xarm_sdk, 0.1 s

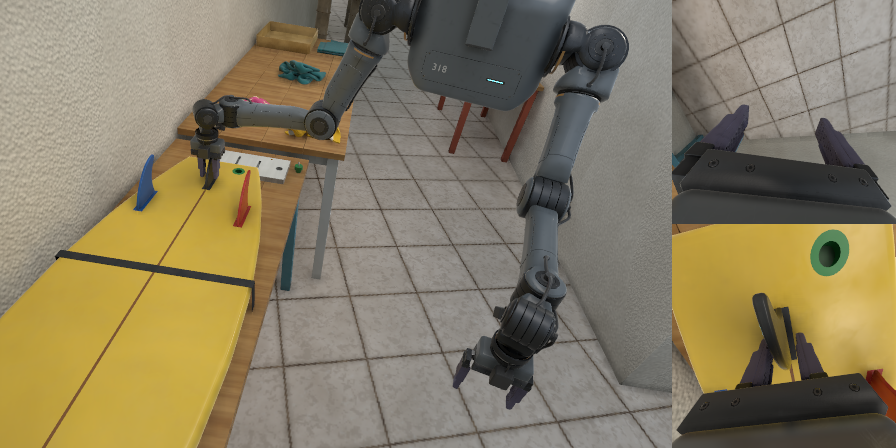R 149 -702 91, 0 0 -100, -26 97 0, 34. L 599 220 136, 0 0 -100, 0 100 0, 94. Base. Camera 1146 6 855, -76 -19 -61, -34 93 13
right.set_servo_cartesian([149.3, -702.4, 90.9, -179.9, -0.2, -165.1])
right.set_gripper_position(306)
left.set_servo_cartesian([599.1, 220.0, 135.8, 180.0, 0.0, -180.0])
left.set_gripper_position(850)
base.move(0.0, 0.0, 0.0)

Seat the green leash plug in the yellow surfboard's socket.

right.set_servo_cartesian([149.3, -702.6, 117.6, -179.8, -0.1, -165.1])
right.set_gripper_position(542)
left.set_servo_cartesian([599.2, 220.1, 135.7, 180.0, 0.0, -180.0])
